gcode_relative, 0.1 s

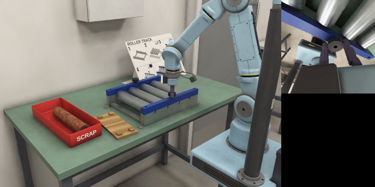R 392 106 110, -1 -1 -100, 67 -74 0, 34. Base. Camera -399 951 589, 71 -59 -38, -64 -77 -1

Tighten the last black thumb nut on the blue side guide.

G91 G1 X2.7 Y2.0 Z0.0 A0.1 B-0.1 C-11.2 S0.0
